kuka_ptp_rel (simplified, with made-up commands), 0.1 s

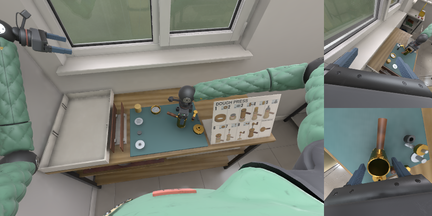R joints 68 57 -104 118 -118 68 3, 576 -266 101, -1 0 -100, 91 -41 -1, 76. L joints 39 24 -4 96 -101 93 -43, 867 252 484, 28 -81 -51, -95 -31 -2, 110. Torso joints 920. Camera 137 -20 850, 58 -15 -80, -25 -97 0

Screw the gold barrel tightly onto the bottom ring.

R: PTP_REL {A1 -0.13, A2 -0.03, A3 -0.05, A4 -0.03, A5 -0.34, A6 -0.11, A7 0.15}
